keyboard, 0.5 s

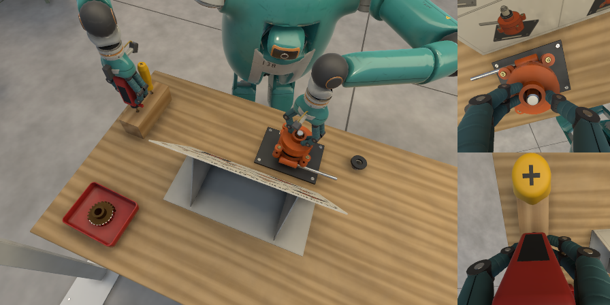R -273 582 527, 0 100 -1, 93 -1 -38, 36, tips 0 -26 145, 12 27 146, -12 27 146. L 221 606 412, 0 100 0, -74 0 67, 34, tips 0 25 145, 12 -25 146, -12 -27 147. Base. Camera 727, 3 87 50, 100 -3 0

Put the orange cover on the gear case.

R> x15 L> f8 x15
